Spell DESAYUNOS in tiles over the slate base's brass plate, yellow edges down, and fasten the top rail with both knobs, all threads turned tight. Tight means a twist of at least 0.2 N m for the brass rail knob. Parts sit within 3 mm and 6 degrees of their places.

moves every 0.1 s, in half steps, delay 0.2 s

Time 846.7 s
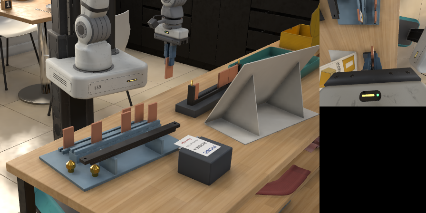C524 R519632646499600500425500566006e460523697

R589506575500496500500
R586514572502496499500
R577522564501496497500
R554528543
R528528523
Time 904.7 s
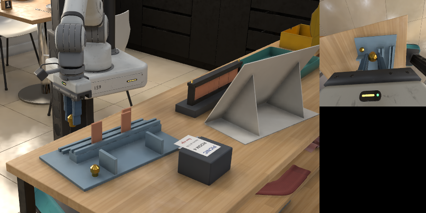C524 R448642547500600499430500571024e444555636

R571496588502462499500
R571500588500464500500
R571500588500464500500
R571498588500464500500
R571498588502464499500
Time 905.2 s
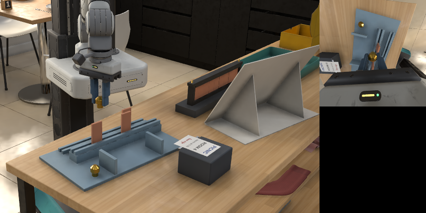C524 R467638570500600499409500542024e452538655

R570500586502466499500
R570500586502466499500
R571498588500464500500
R569498589500464500500
R569500589502464499500
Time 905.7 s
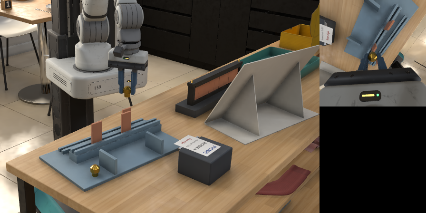C524 R485638593500600500401500512024e458531670

R570500586502464499500
R570498586502464499500
R570498586502466499500
R571500588502466499500
R570500586502464499500
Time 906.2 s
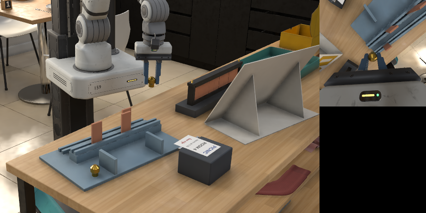C524 R503638615499600500402499479024e462527682

R570498586499464498500
R570498586501464497500
R573500587502464499500
R572502586502462499500
R568506581500462500500
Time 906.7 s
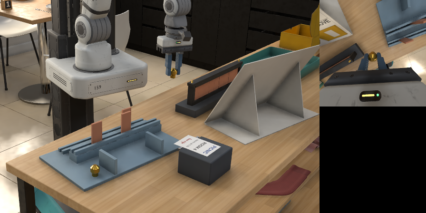C524 R522638638500600500413500450024e466526691

R559508574502466499500
R545512553502480499500
R528514532
R511510513
hold
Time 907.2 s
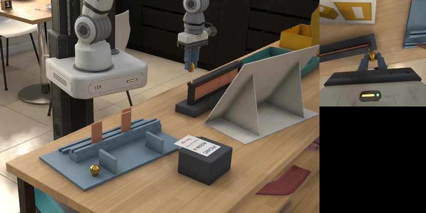C524 R536640655500600500429500429024e471526694

hold
R500498500
hold
hold
hold
R500510500
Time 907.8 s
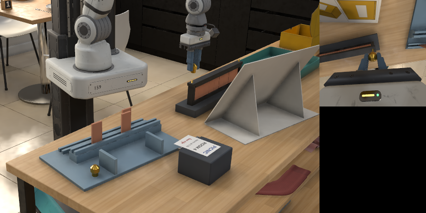C524 R537641657500600500429500429024e472527695

R500522500
R498528501500498500500
R499526503
R499520503
R500516500
R500512500
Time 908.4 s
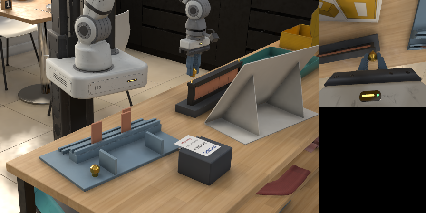C524 R537647657500600500430500429024e475528693

R500512500
R500510500
R500512500
hold
hold
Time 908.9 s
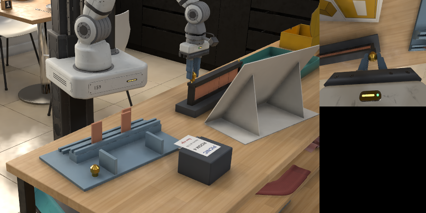C524 R537650657500600500430500429024e476529692

hold
R501504502500546500500
R501506502499592498500
R503506501499616498500
R503506501500618500500
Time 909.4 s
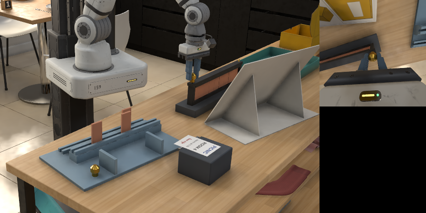C524 R537650657500600500412500453024e476529692

R503506501500618500500
R503506501500618500500
R503506501500620500500
R503506501500620500500
R502506499500618500500
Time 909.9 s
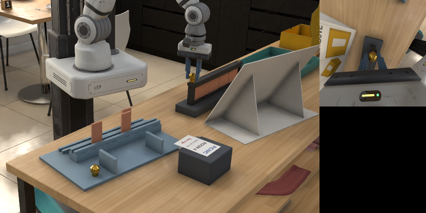C524 R537650657500600500415500552024e477529692

R502506499499618498500
R500506500499618498500
R500506500500618500500
R500506500500618500500
R500506500500620500500
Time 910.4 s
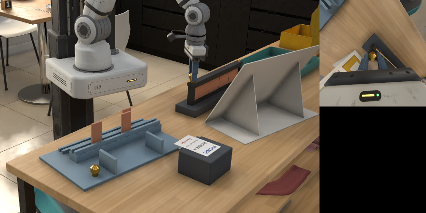C524 R537650657500600500501500600024e477529692

R500506500500620500500
R500506500498618501500
R500506500498618501500
R498506501500618500500
R499506503500618500500
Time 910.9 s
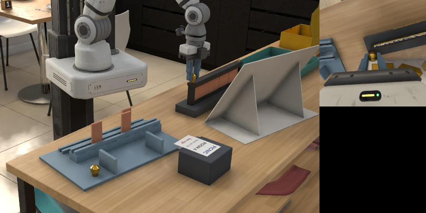C524 R537650657500600500587500550024e477529692

R499506503500618500500
R499506503500620500500
R499506503500620500500
R499506503500618500500
R499506503498618501500
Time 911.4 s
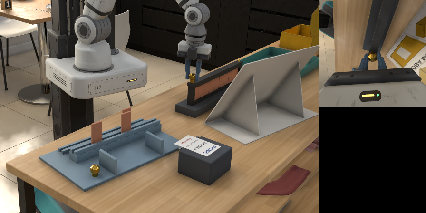C524 R537650657500600500587500451024e477529692

R501506502498618501500
R501506502499618498500
R501506504499618498500
R501506504498612501500
R501506502498574501500
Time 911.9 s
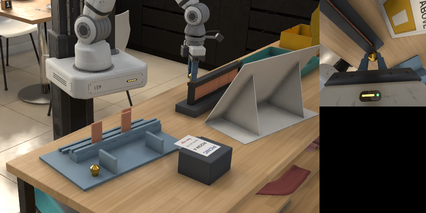C524 R537650657500600500502500400024e476529692

R501506502500530500512
R501506502500506500500
hold
hold
hold
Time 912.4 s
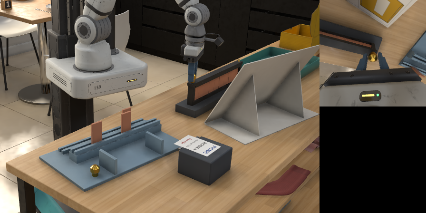C524 R537651657500600500470500405036e477529692

hold
hold
R499496498500456500500
R501494497500414500500
R501496497500392500500
R500498500500390500500
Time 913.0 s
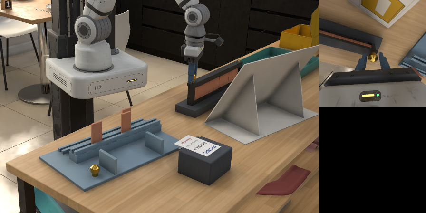C524 R537651657500600500489500401036e477529692

R500500500500390500500
R500500500501390502500
R500500500501390502500
R500500500503390501500
R500500500502390499500
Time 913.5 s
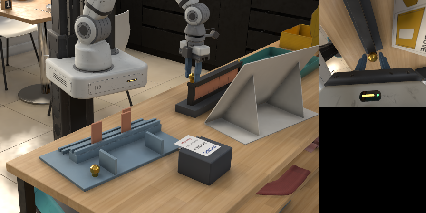C524 R537650657500600500576500435036e477529692

R500500500500390500500
R500500500500390500500
R500498500500390500500
R500500500501390502500
R500500500501390502500
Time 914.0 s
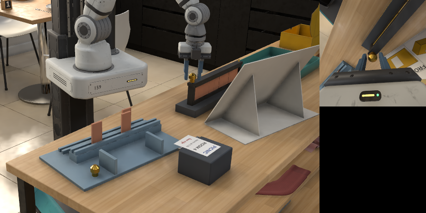C524 R537650657500600500597500526036e477529692

R500500500500390500500
R500500500500390500500
R498500501500390500500
R500500500501390502500
R500500500501390502500
